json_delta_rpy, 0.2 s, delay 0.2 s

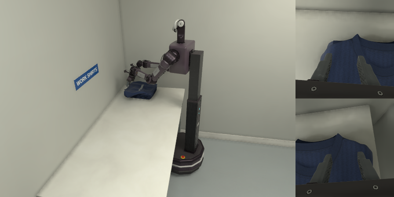R 701 -163 952, 42 8 -91, 19 -98 0, 46. L 660 35 951, 41 8 -91, 18 -98 0, 46. Base. Camera -558 1850 1909, 42 -78 -47, -89 -45 -4

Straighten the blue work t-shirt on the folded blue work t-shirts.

{"right": {"position": {"x": 6.7, "y": 1.2, "z": -8.5}}, "left": {"position": {"x": 7.8, "y": 1.7, "z": -8.8}}}
